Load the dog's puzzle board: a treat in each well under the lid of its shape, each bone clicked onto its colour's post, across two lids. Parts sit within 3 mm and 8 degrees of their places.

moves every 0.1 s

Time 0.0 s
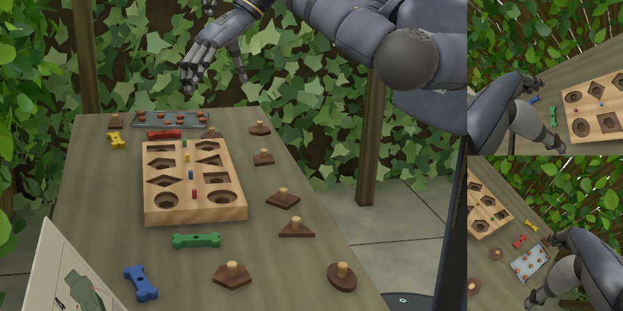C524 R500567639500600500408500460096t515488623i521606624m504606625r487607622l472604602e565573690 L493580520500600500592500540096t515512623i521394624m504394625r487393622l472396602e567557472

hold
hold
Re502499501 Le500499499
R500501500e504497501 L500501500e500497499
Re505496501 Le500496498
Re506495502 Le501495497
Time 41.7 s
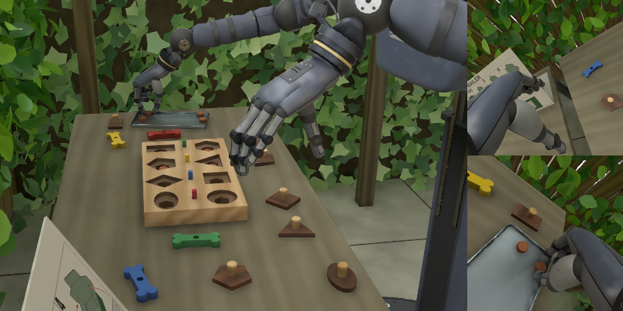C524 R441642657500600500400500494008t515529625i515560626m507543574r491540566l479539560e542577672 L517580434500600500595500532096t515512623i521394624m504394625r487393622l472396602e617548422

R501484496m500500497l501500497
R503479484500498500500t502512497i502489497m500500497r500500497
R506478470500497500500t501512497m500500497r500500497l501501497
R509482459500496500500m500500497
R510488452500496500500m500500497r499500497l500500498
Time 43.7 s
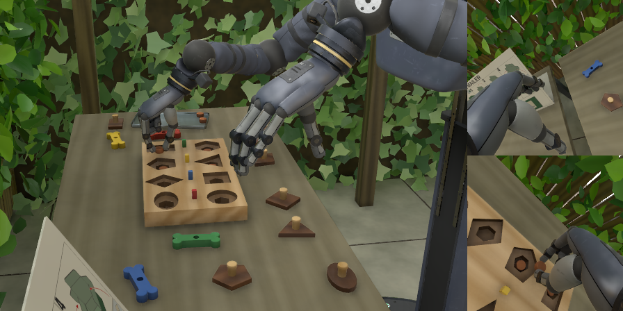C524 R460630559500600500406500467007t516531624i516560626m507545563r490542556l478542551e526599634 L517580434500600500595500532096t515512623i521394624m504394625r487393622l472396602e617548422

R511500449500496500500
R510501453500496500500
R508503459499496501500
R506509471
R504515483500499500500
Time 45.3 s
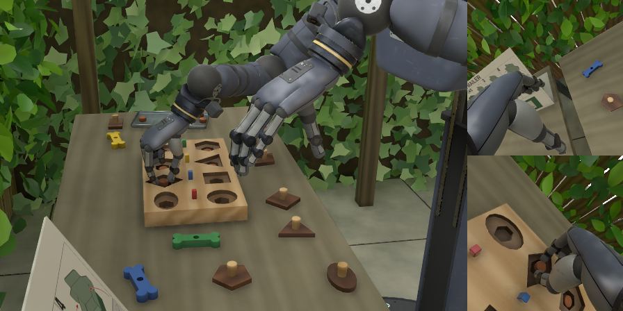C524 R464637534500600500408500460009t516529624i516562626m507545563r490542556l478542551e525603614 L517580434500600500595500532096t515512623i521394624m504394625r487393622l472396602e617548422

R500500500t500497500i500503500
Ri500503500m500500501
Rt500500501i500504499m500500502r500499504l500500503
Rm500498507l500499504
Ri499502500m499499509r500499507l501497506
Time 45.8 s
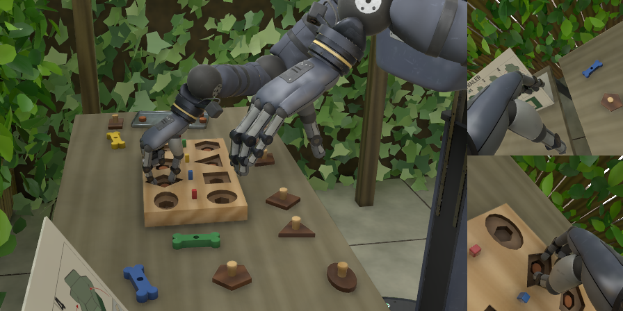C524 R464637534500600500408500460013t515527624i516566625m507544565r491541559l478542553e525603614 L517580434500600500595500532096t515512623i521394624m504394625r487393622l472396602e617548422

R500498500l501497503
R500491501m500500502r500500504l501499503e495495503
R499483504500499500500t500497499i500504500m500500501l500500502
R495482519500498500500t500497500i500503500m500500502r499500502l500500502
R491484535500497500500i500502500
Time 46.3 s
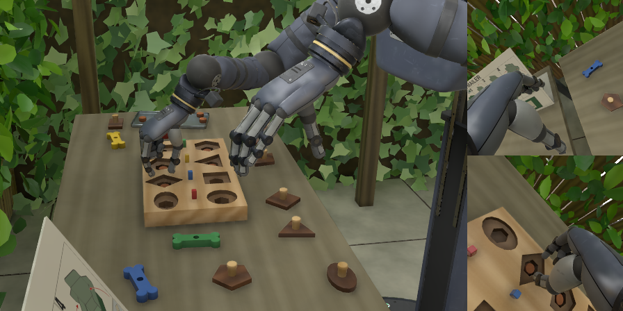C524 R464631537500600500409500459016t515525624i515569625m506543572r490540565l479539558e523600618 L517580434500600500595500532096t515512623i521394624m504394625r487393622l472396602e617548422

R489490548500495500500l500500501
R487494553500494500500r500500501
R486497555500494499500i500499500
R486498554499495499500m500500501
R487499554500495500500
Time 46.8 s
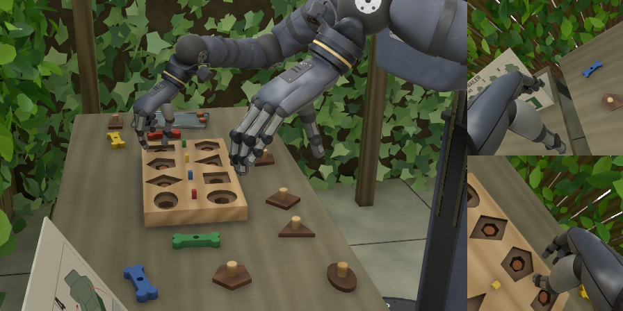C524 R458628562500600500413500451018t515524625i515570626m506543574r490540566l478539559e526594641 L517580434500600500595500532096t515512623i521394624m504394625r487393622l472396602e617548422

R487500554500494500500
R486500555500494500500
R486500555500495500500
R487500554500495500500
R487500554500494500500
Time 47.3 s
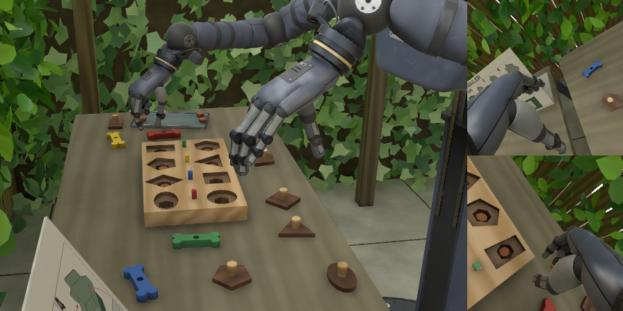C524 R450628595500600500419500441017t515524625i515569626m506543574r490540566l478539559e532584659 L517580434500600500595500532096t515512623i521394624m504394625r487393622l472396602e617548422

R487500554500494500500
R487500554500495500500
R487501554500495500500
R486501554500494500500
R487503551500494500500
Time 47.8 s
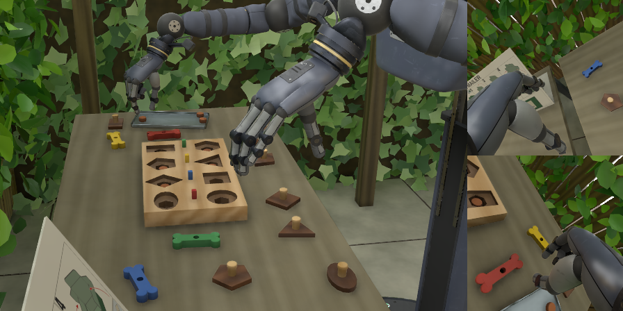C524 R443628625500600500426500433017t515524625i515569626m506543574r490540566l478539559e535576667 L517580434500600500595500532096t515512623i521394624m504394625r487393622l472396602e617548422

R489504545500494500500
R491506537501494500500
R493507529501494500500
R495508519501496500500
R497507511501497500500
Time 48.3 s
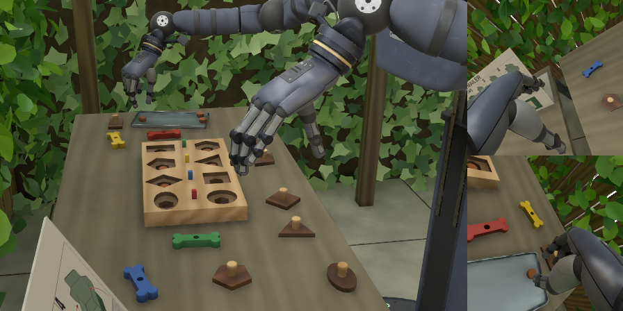C524 R439632643500600500433500426017t515524625i515569626m506543574r490540566l478539559e531577664 L517580434500600500595500532096t515512623i521394624m504394625r487393622l472396602e617548422

R499505505
hold
hold
hold
R501509501
R501517501
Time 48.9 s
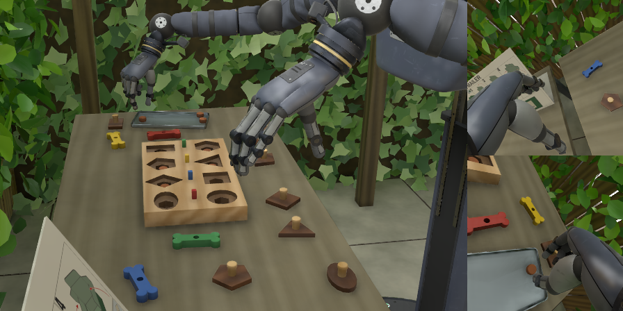C524 R439634645500600500434501425017t515524625i515569626m506543574r490540566l478539559e530578662 L517580434500600500595500532096t515512623i521394624m504394625r487393622l472396602e617548422

R501520501
R500517500t500505500i500495500
R501512500t500506500
R500507500t500506500i500494500
R500503500t500505500i500494500
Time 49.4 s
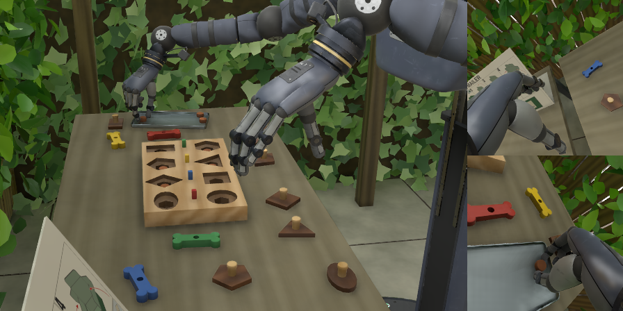C524 R439642645501600500434501425010t515529625i515565626m506543574r490540566l478539559e529581660 L517580434500600500595500532096t515512623i521394624m504394625r487393622l472396602e617548422

Rt499505500i500494500
Rt500502499i500497499
Rt500506498i501494498m500500499r500500499
R500499500t501511496i502490496m500500497r500500497l501500497
R500492500t502512496i502489496
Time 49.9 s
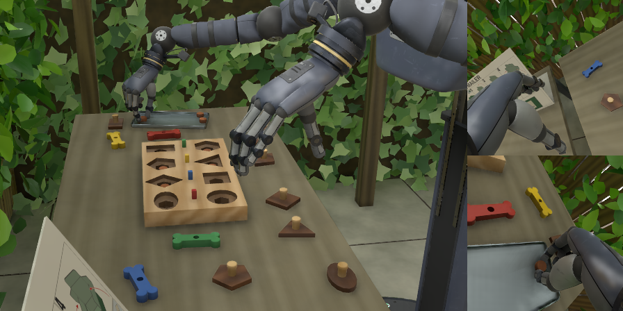C524 R439642645500600500434501425007t515531624i516562625m506543573r490540565l479539559e529581659 L517580434500600500595500532096t515512623i521394624m504394625r487393622l472396602e617548422

R502483498t501512497m500500497r500500497
R506475489m500500497r500500497l501500498e509488516
R511472479m500500497l501500498
R517476468m500500497r500500497l500500498
R522483459499500500500
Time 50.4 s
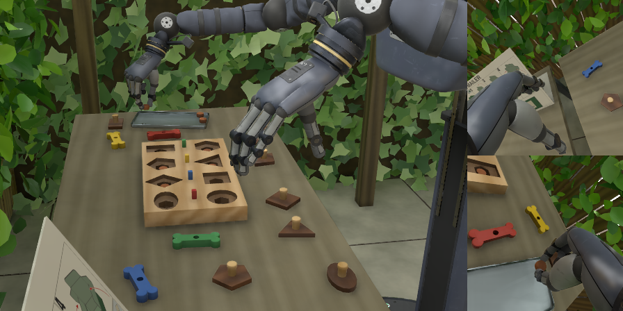C524 R443630637500600501434501425006t515532624i516561625m506543569r490540561l479540555e534575667 L517580434500600500595500532096t515512623i521394624m504394625r487393622l472396602e617548422

R524489454m500500497r500501497l500500498
R524493453
R524497453
R524499453m500500497r500501498l500501498
R525500453
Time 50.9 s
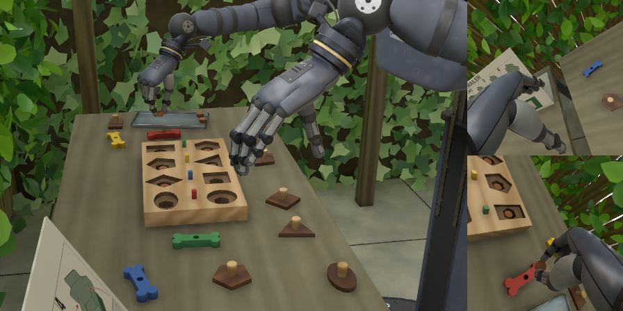C524 R456627611500600500434500425006t515532624i516561625m507544565r490541558l479540552e538574671 L517580434500600500595500532096t515512623i521394624m504394625r487393622l472396602e617548422

R524499453
R524499453m500501499r499501499l500501499
R524500453
R524500453
R525500453
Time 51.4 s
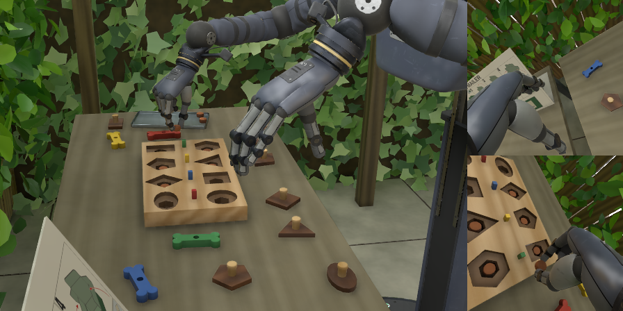C524 R469627585500600500434500425006t515532624i516561625m507544563r490542556l478541551e536582664 L517580434500600500595500532096t515512623i521394624m504394625r487393622l472396602e617548422

R525500454
R524500454
R524500453
R524501453
R524502453
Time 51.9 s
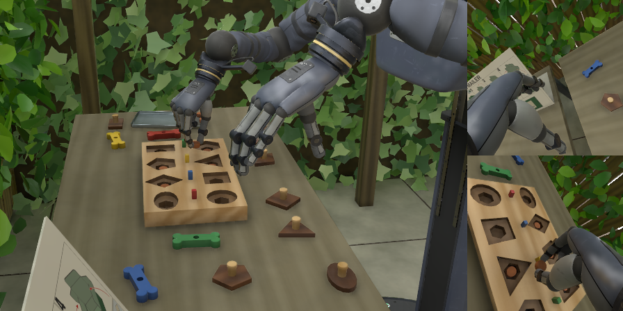C524 R482627560500600500434500425006t515532624i516561625m507545563r490542556l478541551e532594649 L517580434500600500595500532096t515512623i521394624m504394625r487393622l472396602e617548422

R524504455t502512496r500501500
R522507459
R518510465
R512515476
R507518487
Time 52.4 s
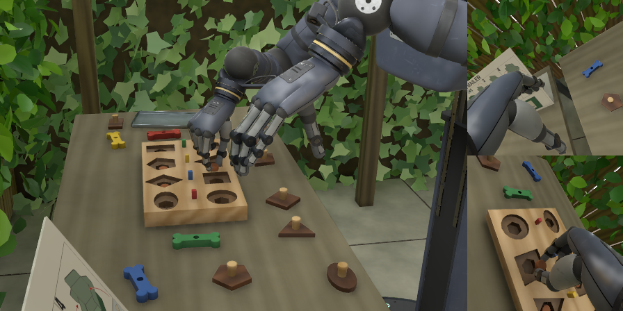C524 R491631540500600500434500425006t516533624i516562625m507545563r490543556l478541551e531604632 L517580434500600500595500532096t515512623i521394624m504394625r487393622l472396602e617548422

R504516495
R501512500
hold
R500502500
hold
